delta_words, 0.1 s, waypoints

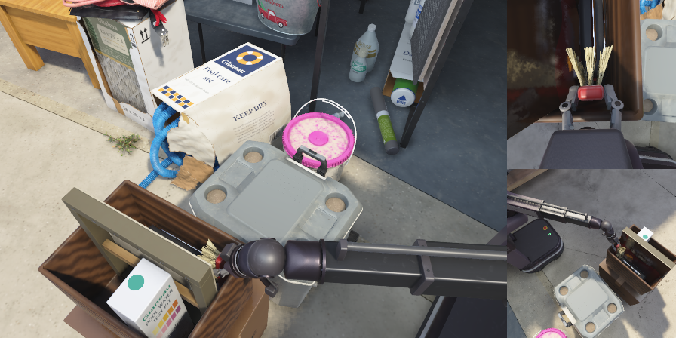R -77 833 365, -50 81 30, 50 -1 86, 36. Camera 1577, -1 79 61, 100 1 0

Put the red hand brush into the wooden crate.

R right 0 open 14
